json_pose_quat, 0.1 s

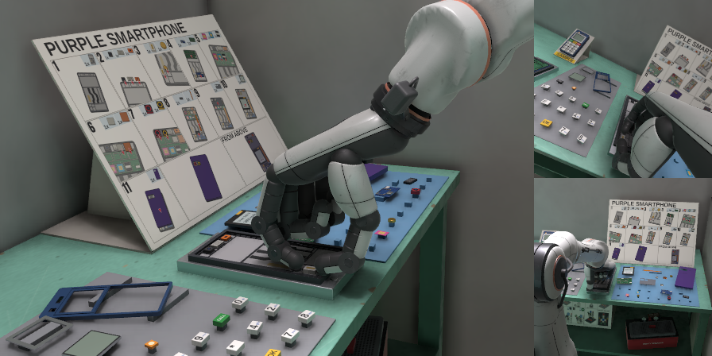R 563 67 780, 3 18 -98, 100 -5 2, 4, tips 24 48 154, 26 83 158, 9 63 96, -14 59 85, -30 57 77. Base. Camera 281 654 1098, 47 -83 -30, -88 -47 -5
{"arm": {"position": [0.563, 0.067, 0.780], "rotation": [0.056, -0.722, -0.686, -0.072], "gripper": 0.004, "thumb": [0.024, 0.048, 0.154], "index": [0.026, 0.083, 0.158], "middle": [0.009, 0.063, 0.096], "ring": [-0.014, 0.059, 0.085], "little": [-0.030, 0.057, 0.077]}, "base": [0.000, 0.000, 0.000]}

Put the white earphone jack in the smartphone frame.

{"arm": {"position": [0.563, 0.067, 0.779], "gripper": 0.008, "thumb": [0.024, 0.044, 0.155], "little": [-0.029, 0.057, 0.078]}}
